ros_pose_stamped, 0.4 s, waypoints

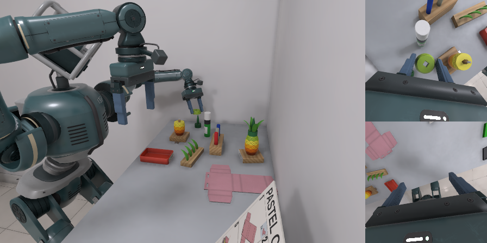R 403 -107 358, 0 0 -100, 0 -100 0, 110. L 294 593 131, 38 -29 -88, -63 -77 -1, 51. Base. Camera 730 -563 535, -39 85 -35, 92 40 -3
right_pose: {position: {x: 0.4026, y: -0.1072, z: 0.3582}, orientation: {x: -1.000, y: 0.001, z: 0.000, w: 0.000}}
right_gripper: {position: 0.1100}
left_pose: {position: {x: 0.2940, y: 0.5930, z: 0.1313}, orientation: {x: 0.912, y: -0.327, z: 0.235, w: 0.077}}
left_gripper: {position: 0.0511}
base: {forward: 0.0000, left: 0.0000, turn_left: 0.000}

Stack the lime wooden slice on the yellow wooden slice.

right_pose: {position: {x: 0.4027, y: -0.1072, z: 0.3582}, orientation: {x: -1.000, y: 0.001, z: 0.000, w: 0.001}}
left_pose: {position: {x: 0.2459, y: 0.5090, z: 0.1557}, orientation: {x: 0.845, y: -0.473, z: 0.221, w: 0.117}}
left_gripper: {position: 0.0475}
base: {forward: -0.0003, left: 0.0002, turn_left: 0.000}
